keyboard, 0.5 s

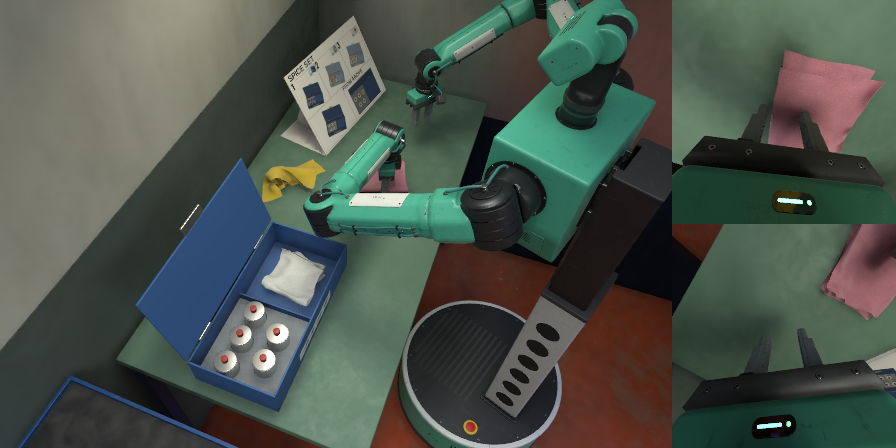R 271 1158 1355, 0 100 -1, -84 0 -55, 38. L 144 1246 1157, 0 100 6, 0 -6 100, 46. Base. Camera 2135, -1 78 62, 100 1 0

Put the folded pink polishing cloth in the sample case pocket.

L> f21
